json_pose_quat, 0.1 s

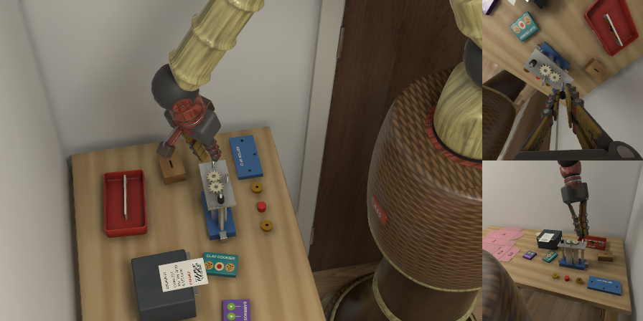R 493 -215 181, -26 -19 -95, 60 -80 0, 12. Camera 749 713 1359, -21 -59 -78, -95 32 0
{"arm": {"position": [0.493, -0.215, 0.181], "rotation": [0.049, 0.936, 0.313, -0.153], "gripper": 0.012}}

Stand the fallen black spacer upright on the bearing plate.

{"arm": {"position": [0.494, -0.214, 0.179], "gripper": 0.008}}
